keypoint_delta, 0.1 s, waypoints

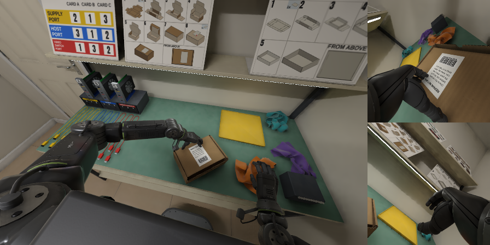R 272 485 165, 18 64 75, 15 -77 62, 40, tips 12 12 105, 18 65 105, 4 65 106, -10 66 102, -23 68 92. L 44 608 336, 2 100 1, -99 2 -16, 81, tips 14 12 103, 17 -89 104, 2 -94 104, -11 -90 103, -24 -86 87. Base. Head 13 50. Camera 696, 0 76 64, 100 0 0

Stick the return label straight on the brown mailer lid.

R500500501501497503499503497t500500500i500500500m500500500r500500500l500500500 L437504545504499524492501472t498491502i500505502m501507501r500505500l500502501 B500500500 E496498
